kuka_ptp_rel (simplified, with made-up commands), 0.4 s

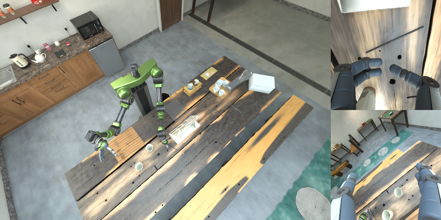R joints 58 71 88 78 -95 107, 578 -657 675, 84 -20 -51, -42 -83 -37, 126, tips 0 -75 146, 12 74 147, -12 74 147. L joints -36 42 58 -21 -62 -151, 668 -159 94, 6 1 -100, 98 -18 5, 14, tips 0 16 130, 12 -15 131, -12 -15 131. Torso joints 581. Base. Camera 1057 -338 1850, -39 24 -89, 62 78 -6

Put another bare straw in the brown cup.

R: PTP_REL {A1 -0.02, A2 0.00, A3 -0.16, A4 -0.04, A5 0.03, A6 -0.12}
L: PTP_REL {A1 -0.34, A2 -2.24, A3 0.79, A4 -0.61, A5 -0.27, A6 2.64}
L: GRIP(13.7)
